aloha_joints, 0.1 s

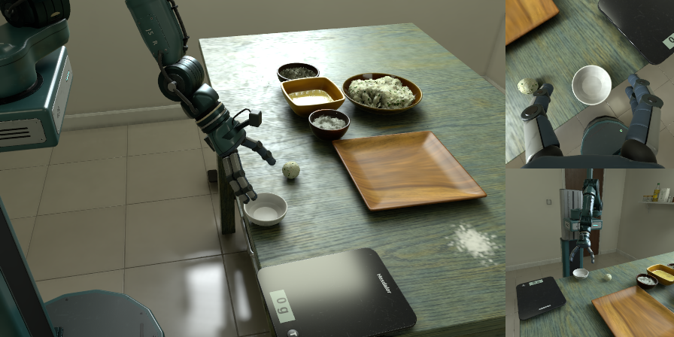R joints -62 101 53 104 -15 -17 99, 505 -162 96, 54 -35 -77, -54 -84 0, 101, tips 0 -58 122, 10 57 123, -10 57 123. Torso joints 791. Camera 358 -861 648, 15 79 -60, 98 -19 0
[-1.077, 1.761, 0.918, 1.814, -0.255, -0.294, 1.732, 0.96, 0.000, -0.058, 0.122, 0.010, 0.057, 0.123, -0.010, 0.057, 0.123, 0.791]

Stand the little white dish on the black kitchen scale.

[-1.058, 1.744, 0.931, 1.796, -0.250, -0.270, 1.727, 0.95, 0.000, -0.058, 0.122, 0.010, 0.058, 0.124, -0.010, 0.058, 0.124, 0.791]
